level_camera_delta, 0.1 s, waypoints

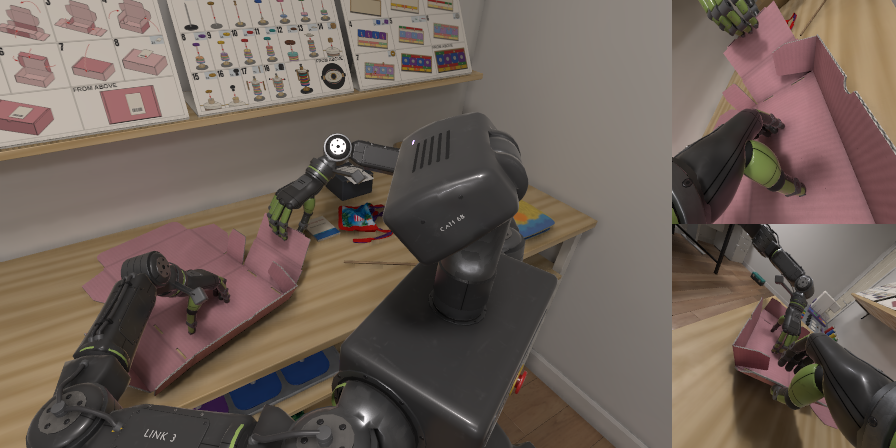R -90 582 804, -19 97 -16, -73 -25 -64, 30, tips 15 24 125, 21 69 125, 4 69 125, -13 70 121, -27 72 109. L -265 700 658, 0 100 2, -47 1 -88, 91, tips 15 6 124, 21 -99 126, 4 -100 124, -12 -100 122, -28 -100 105. Base. Camera 1466, 1 57 82, 100 -2 0

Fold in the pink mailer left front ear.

R506472507502500499499t500500500i500500500m500499500r500500500l499499500 L500512498499499499485t504490502m498502501r500500500l500500500 B500500500
